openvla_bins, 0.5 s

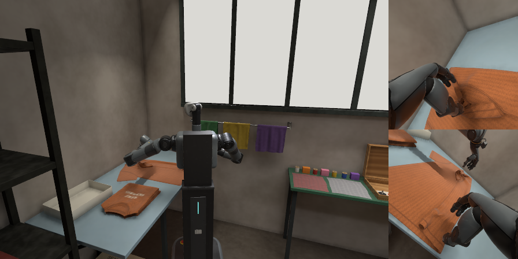R -45 284 1991, 1 97 25, -97 -6 25, 56, tips 17 11 123, 27 83 125, 6 83 124, -16 84 121. L -489 253 2063, 0 97 26, 58 21 -79, 56, tips 16 -10 124, 27 -83 125, 6 -83 125, -16 -83 121. Base. Camera 1680, -1 -97 -26

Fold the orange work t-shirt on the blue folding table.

120 146 111 128 128 128 167 128 126 128 128 130 128 128 130 128 128 130 128 124 143 121 128 191 145 168 128 131 128 128 125 128 128 126 128 128 127 128 128 128 128
